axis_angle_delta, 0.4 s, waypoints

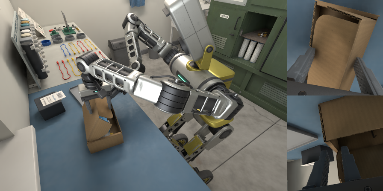R 460 -115 902, 78 1 -62, 0 100 1, 22. L 513 32 971, 1 0 -100, 100 2 1, 67. Base. Camera 495 536 1428, -25 -72 -64, -94 34 -2

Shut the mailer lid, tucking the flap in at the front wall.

right position: -0.7 -6.6 0.6; rotation: -0.14 0.96 0.24 10.2; gripper: 2.8
left position: -1.1 0.0 -3.0; rotation: -0.13 0.99 0.00 1.2; gripper: 8.5
base: 0.0 0.0 0.0
